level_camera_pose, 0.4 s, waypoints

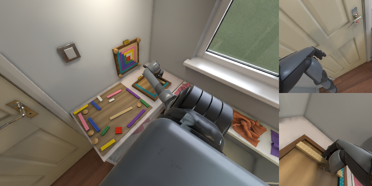R 157 651 704, -1 100 1, 65 0 76, 17, tips 17 30 124, 25 63 125, 6 64 125, -13 42 56. L -643 404 -155, 0 100 0, 77 0 -64, 96, tips 17 13 122, 29 -106 123, 6 -107 125, -18 -107 121. Base. Head -50 51. Camera 693, 0 78 63, 100 0 0
R539663426499600501565500576017t500500500i500500500m500500500r500500500 L339601211500600500577500436096t500500500i500500500m500500500r500500500 B500500500 E500500

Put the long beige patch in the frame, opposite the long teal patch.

R539665426499600501565500576002t503512497i500494499m500496498r500501500
